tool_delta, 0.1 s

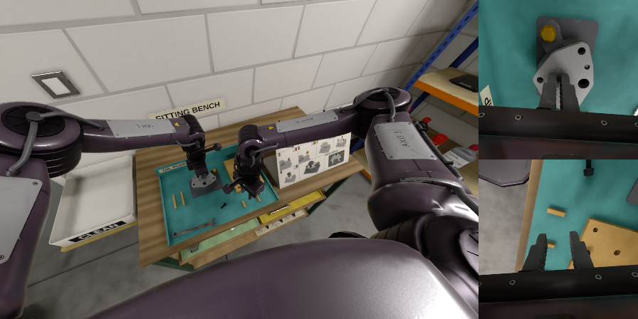R 32 588 280, 0 100 0, -70 0 72, 30. L -160 603 375, 0 100 0, 37 0 -93, 5. Base. Camera 1486, 0 79 61, 100 0 0

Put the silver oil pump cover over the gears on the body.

R500500500500500500500 L499501508500500500496 B500500500
